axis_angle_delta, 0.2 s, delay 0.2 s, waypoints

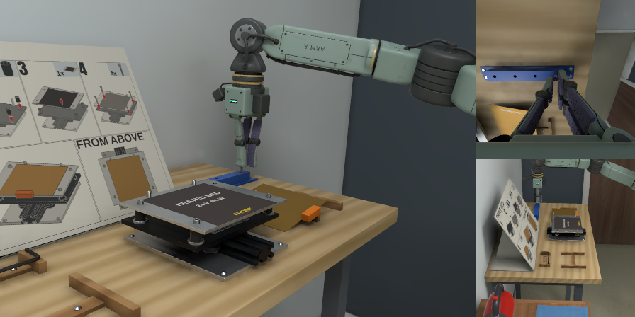R 762 387 53, 1 0 -100, 61 -79 1, 7. Base. Camera -159 628 259, 95 -24 -21, -23 -97 5

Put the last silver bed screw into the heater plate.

position: 0.0 0.0 1.0; rotation: 0.04 0.67 -0.74 0.1; gripper: 0.4
base: 0.0 0.0 0.0
